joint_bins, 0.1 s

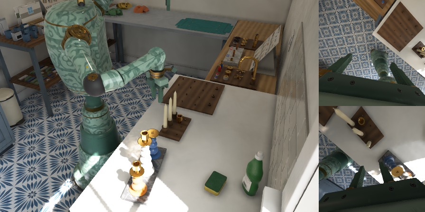R joints 58 67 -52 109 -145 126 -43, 405 -372 253, 0 -1 -100, 58 -81 1, 42. L joints 133 42 -116 77 161 -124 74, 483 307 493, 1 0 -100, 0 -100 0, 110. Torso joints 510. Base. Camera 391 -1401 945, 2 81 -59, 100 -2 1

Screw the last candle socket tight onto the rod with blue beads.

136 122 118 126 129 126 99 97 128 128 128 128 128 128 128 255 128 128 128 128
